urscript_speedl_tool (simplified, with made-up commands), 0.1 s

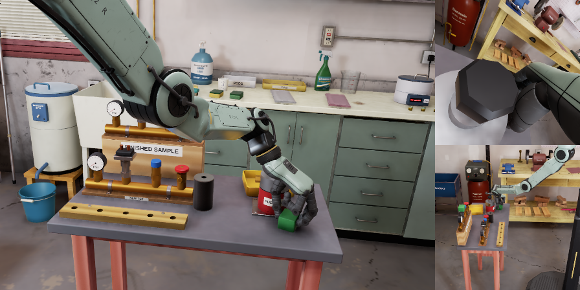R 215 496 859, -1 100 -1, 90 0 -44, 38, tips 20 25 149, 31 82 150, 8 82 150, -14 49 70. Base. Camera 530, 2 34 94, 100 -5 0

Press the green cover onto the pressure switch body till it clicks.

speedl(in_tool([0.001, 0.000, -0.145, 0.00, 0.00, 0.00]), a=5)
rq_move(205)
set_thumb([0.000, 0.000, 0.000])
set_index([0.000, 0.000, 0.000])
set_middle([0.000, 0.000, 0.000])
set_ring([0.000, 0.000, 0.000])
set_base([0.000, 0.000, 0.00])
